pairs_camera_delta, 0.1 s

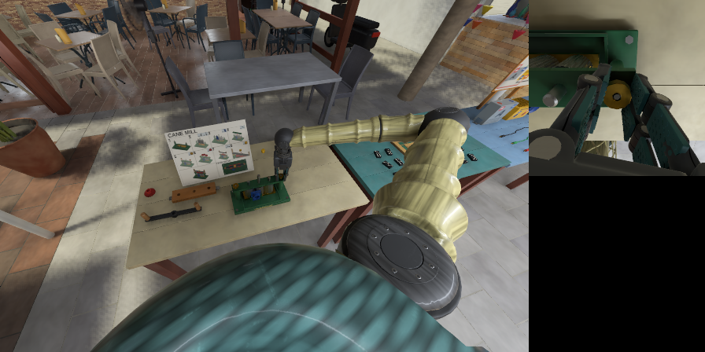R 83 -5 913, 0 63 78, 100 1 -1, 25. Base. Head -33 51. Camera 842, 0 -63 -78

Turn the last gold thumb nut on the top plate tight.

position x=-1 y=+1 z=+1 rotation rx=+0.0 ry=+5.8 rz=+7.2 grip=-25 | base forward=+0 left=+0 turn_left=+0.0
